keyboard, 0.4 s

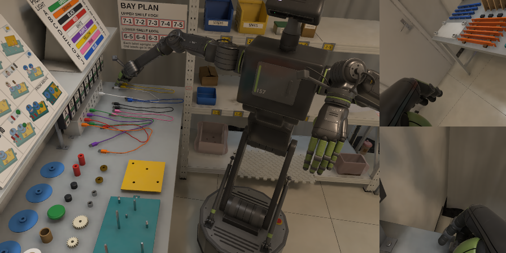R -368 862 1551, -57 82 5, 11 1 99, 11, tips 15 28 124, 15 65 125, 6 43 74, -10 41 66, -21 39 60. L 354 516 598, 0 100 0, 44 0 90, 96, tips 15 12 123, 21 -106 124, 4 -106 125, -13 -107 122, -28 -104 102. Base. Camera 889, 3 60 80, 100 -6 0

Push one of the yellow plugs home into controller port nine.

R> d2 f12 s11 x1
